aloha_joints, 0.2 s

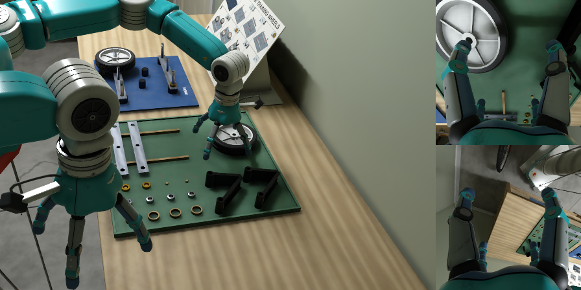R joints 134 57 -115 90 -46 83 130, 460 -210 1174, -1 0 -100, -7 100 0, 126, tips 0 -73 123, 72 0 123, 0 72 123, -72 0 123. L joints 83 63 -89 75 -79 75 8, 546 380 919, -1 0 -100, 95 -32 -1, 126, tips 0 77 121, 77 0 120, 0 -78 120, -77 0 120. Torso joints 444. Base. Camera 666 -617 1677, -10 79 -61, 98 19 9
[1.444, 1.097, -1.561, 1.303, -1.377, 1.312, 0.145, 1.00, 0.000, 0.077, 0.121, 0.077, 0.000, 0.120, 0.000, -0.078, 0.120, -0.077, 0.000, 0.120, 2.344, 0.997, -2.015, 1.563, -0.802, 1.451, 2.265, 1.00, 0.000, -0.073, 0.123, 0.072, 0.000, 0.123, 0.000, 0.072, 0.123, -0.072, 0.000, 0.123, 0.444, 0.000, 0.000, 0.000]

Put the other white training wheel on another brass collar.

[1.442, 1.098, -1.560, 1.290, -1.374, 1.314, 0.130, 1.00, 0.000, 0.078, 0.121, 0.078, 0.000, 0.120, 0.000, -0.077, 0.120, -0.077, 0.000, 0.121, 2.344, 0.996, -2.015, 1.563, -0.802, 1.451, 2.265, 1.00, 0.000, -0.073, 0.123, 0.072, 0.000, 0.123, 0.000, 0.072, 0.123, -0.072, 0.000, 0.123, 0.444, 0.000, 0.000, 0.000]
